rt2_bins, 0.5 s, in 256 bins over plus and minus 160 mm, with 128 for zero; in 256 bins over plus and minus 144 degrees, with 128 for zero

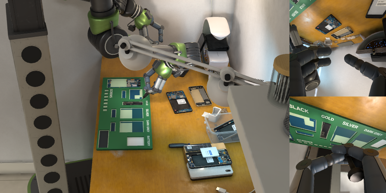R 275 -75 87, -59 -1 -81, 15 -98 -10, 0, tips 0 4 125, 12 -2 128, -12 3 128. L 374 78 192, 42 -54 -73, 78 63 -2, 24, tips 0 21 130, 12 -20 130, -12 -20 130. Base. Camera -116 -1398 1054, 23 78 -58, 96 -28 0

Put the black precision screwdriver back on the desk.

0 145 139 126 122 134 99 255 128 128 128 128 128 128 128 128 128 114 108 102 130 129 121 207 128 128 128 128 128 128 128 128 128 128 128 128
